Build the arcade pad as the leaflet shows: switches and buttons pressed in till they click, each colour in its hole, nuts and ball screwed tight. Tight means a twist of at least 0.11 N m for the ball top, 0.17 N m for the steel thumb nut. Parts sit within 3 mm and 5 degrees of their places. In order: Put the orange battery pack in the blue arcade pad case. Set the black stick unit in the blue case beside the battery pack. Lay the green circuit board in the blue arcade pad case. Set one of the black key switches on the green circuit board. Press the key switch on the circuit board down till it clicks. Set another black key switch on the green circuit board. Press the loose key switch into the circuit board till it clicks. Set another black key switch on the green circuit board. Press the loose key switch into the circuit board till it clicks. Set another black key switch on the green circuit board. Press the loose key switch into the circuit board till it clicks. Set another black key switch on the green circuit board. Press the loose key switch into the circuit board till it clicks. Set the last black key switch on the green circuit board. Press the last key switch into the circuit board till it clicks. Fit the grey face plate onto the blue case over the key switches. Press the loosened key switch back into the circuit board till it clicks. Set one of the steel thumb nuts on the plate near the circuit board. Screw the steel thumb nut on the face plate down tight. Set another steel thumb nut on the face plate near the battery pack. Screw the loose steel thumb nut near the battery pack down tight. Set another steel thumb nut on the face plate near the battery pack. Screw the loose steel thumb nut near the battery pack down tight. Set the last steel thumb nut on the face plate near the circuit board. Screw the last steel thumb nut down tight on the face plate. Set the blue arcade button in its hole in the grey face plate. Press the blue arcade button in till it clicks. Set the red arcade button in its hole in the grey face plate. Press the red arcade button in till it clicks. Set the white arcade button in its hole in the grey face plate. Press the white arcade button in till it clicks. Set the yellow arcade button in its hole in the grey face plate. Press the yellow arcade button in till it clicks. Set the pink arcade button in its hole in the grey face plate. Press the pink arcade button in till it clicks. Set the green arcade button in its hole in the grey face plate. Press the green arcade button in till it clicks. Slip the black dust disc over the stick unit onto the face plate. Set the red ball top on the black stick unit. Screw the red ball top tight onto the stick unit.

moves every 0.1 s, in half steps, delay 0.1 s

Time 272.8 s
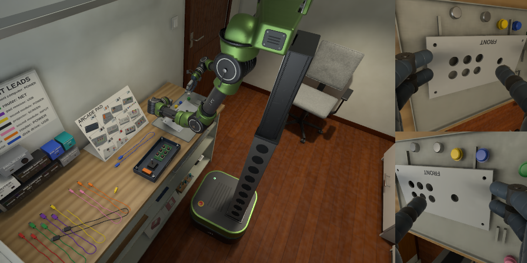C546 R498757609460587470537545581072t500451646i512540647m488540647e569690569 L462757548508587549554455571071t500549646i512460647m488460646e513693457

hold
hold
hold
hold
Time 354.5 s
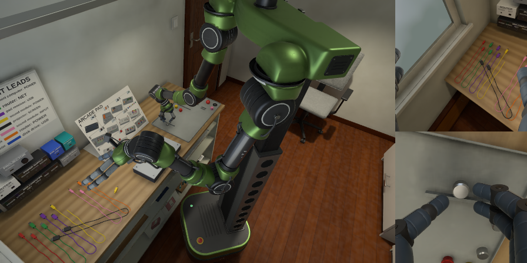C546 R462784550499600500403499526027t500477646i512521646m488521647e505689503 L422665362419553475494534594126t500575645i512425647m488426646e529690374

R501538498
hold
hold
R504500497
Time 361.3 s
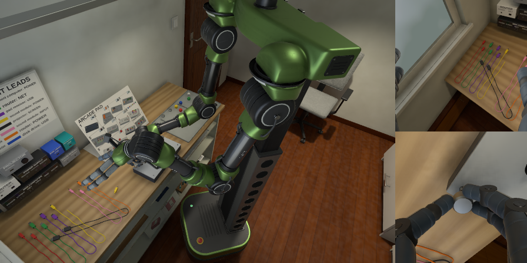C546 R425775449502600499598498520014t500483645i512510646m488518646e518693484 L422665362419553475494534594126t500575645i512425647m488426646e529690374

R499514506
R501514503
R502514501
hold
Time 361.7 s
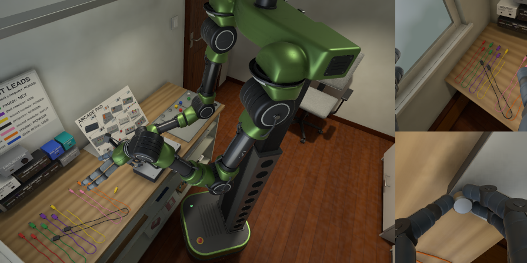C546 R425778450503600498598497520014t500483645i512510646m488518646e517693483 L422665362419553475494534594126t500575645i512425647m488426646e529690374

R502506501
hold
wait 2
R504500502501524498500
R505500503501548498500
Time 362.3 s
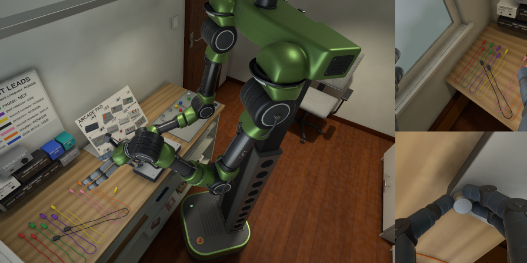C546 R425779450503600498598497520014t500483645i512510646m488518646e516692483 L422665362419553475493534594126t500575645i512425647m488426646e529690374

R506500501500572500500t500509497i500496499m500489496
R508500502500586500500
R509500500499598502500
R506498501499602502500
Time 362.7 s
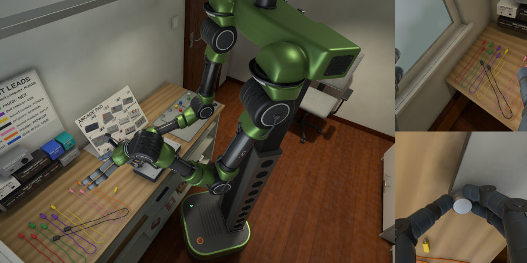C546 R425779450504600497599496489014t500483645i512510646m488518646e516692482 L422665362419553475494534594126t500575645i512425647m488426646e529690374

R504498500501578503500
R504498500502546501500
hold
hold
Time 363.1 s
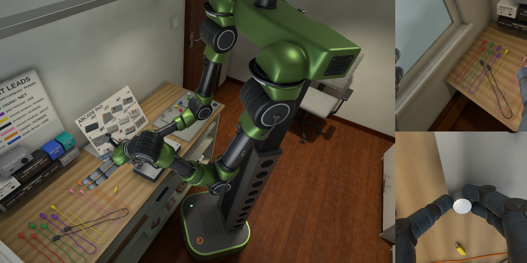C546 R426779450501600496585497447014t500482645i512509646m488518646e513692480 L422665362419553475493534594126t500575645i512425647m488426646e529690374

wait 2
Rt500507498i500497499m500492497
Rt500502499i500499499m500497499
Rt500499500i500501500m500501500
Rt500498500i500502500m500502500
Rt500497500i500504500m500503500
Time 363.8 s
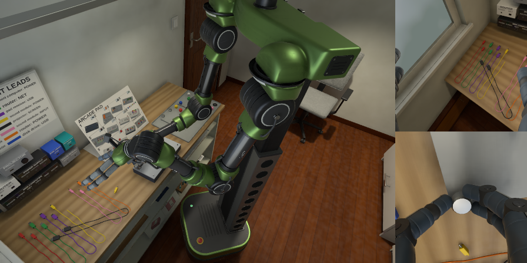C546 R426779450501600496583497445016t500481645i512510646m488519646e512692480 L422665362419553475493534594126t500575645i512425647m488426646e529690374

Rt500496500i500505500m500504500
Rt500495500i500512500m500505500
Rt500498500i500510500m500502500
hold
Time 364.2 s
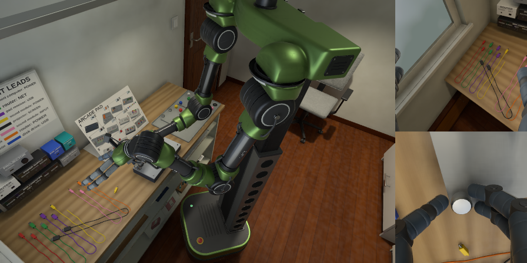C546 R426779450501600496583497445027t500476645i512518646m488523646e512692480 L422665362419553475494534594126t500575645i512425647m488426646e529690374

hold
R500498500500498500500i500501501
R498496495504486502500
R495494491507470503500
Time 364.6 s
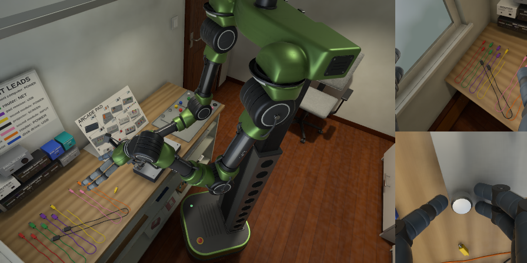C546 R426779450501600496584497445030t500476645i512523646m488523646e512692480 L422665362419553475494534594126t500575645i512425647m488426646e529690374

R498496490507438503500
R501498494504408502500
R501498498501392503500
R500500500499390502500
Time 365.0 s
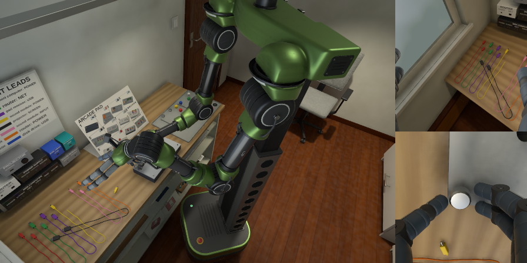C546 R426779449502600500597498477029t500476645i512523647m488523646e514692481 L422665362419553475494534594126t500575645i512425647m488426646e529690374

R497498501498412504500
hold
hold
hold
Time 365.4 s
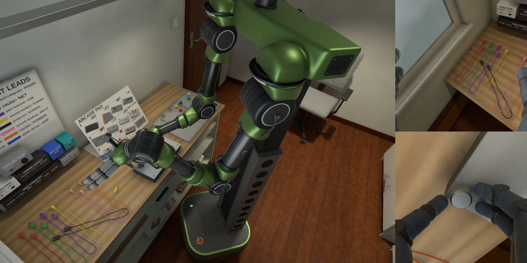C546 R425779449501600500598499521029t500476645i512523647m488523646e517693483 L422665362419553475494534594126t500575645i512425647m488426646e529690374

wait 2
Rt500501500i500498500
R501498503500502500500t500505500i500494500m500496501
R501500503500506500500
R501500503500510500500t500505500i500494499m500496500
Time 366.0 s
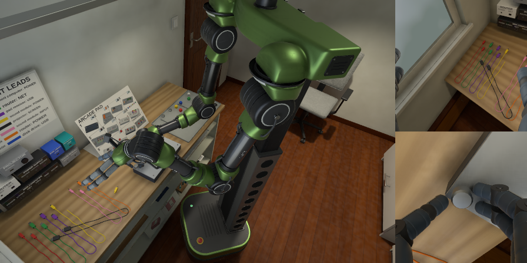C546 R425779449500600500597500522027t500478645i512521647m488522646e517693483 L422665362419553475493534594126t500575645i512425647m488426646e529690374

R502500501501516503500t500504500i500497500m500494500
R502498501502530501500t500505498i500495498m500496498
R504500502500548500500t500509496i500492497m500493497
R504500502500576500500t500510496i500491497
